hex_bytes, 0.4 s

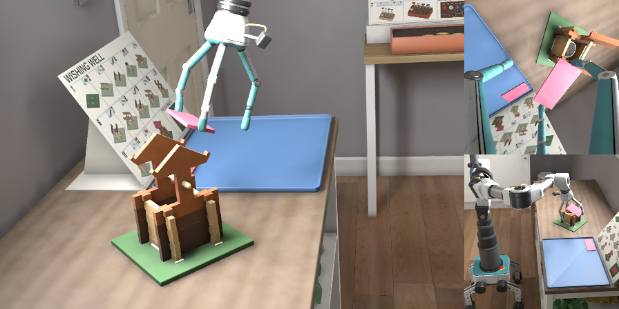R -83 400 1149, -31 93 -17, -87 -36 -34, 140, tips 0 -76 200, 67 38 199, -67 38 199. Base. Camera 1383, -4 38 92, 100 10 0

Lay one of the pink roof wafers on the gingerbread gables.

B3A9CB84B6B585F6234858008008007EB8028048127FB809800800800
